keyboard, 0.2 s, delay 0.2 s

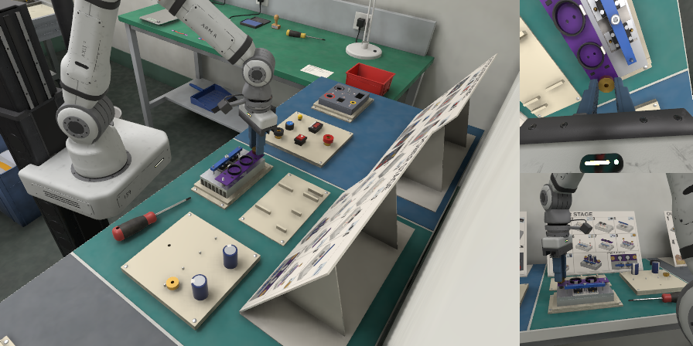R 7 592 802, 0 100 1, -52 -1 85, 23. Camera 671, 2 65 76, 100 -3 0

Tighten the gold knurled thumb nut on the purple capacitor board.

> q1 z15
